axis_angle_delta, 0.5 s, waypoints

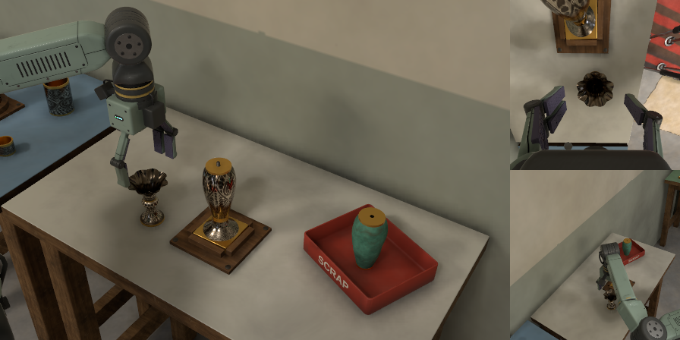R 646 110 927, 0 0 -100, -100 -5 0, 96. Base. Camera 58 -570 1604, 63 47 -62, 60 -80 0

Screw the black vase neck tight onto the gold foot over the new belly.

position: -0.1 -0.1 -4.9; rotation: 0.29 -0.09 0.95 0.5; gripper: 8.6
base: 0.0 0.0 0.0
